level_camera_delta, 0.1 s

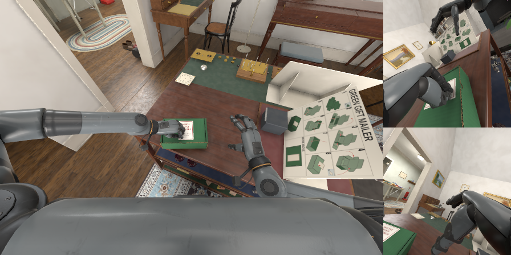R 162 453 262, -29 63 72, 8 -73 68, 96, tips 16 -13 122, 29 104 124, 6 107 124, -18 107 121. L -57 589 317, 36 93 10, -89 38 -25, 0, tips 15 -43 121, 24 -51 125, 6 -52 125, -13 -51 121. Base. Head 0 58. Camera 1478, 0 85 53, 100 0 0

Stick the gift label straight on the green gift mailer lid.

R502501501500500500500t500500500i500502500m500499500r500501499 L502507501500500500500t501500499i500500500m500501500r500500500 B500500500 E500500
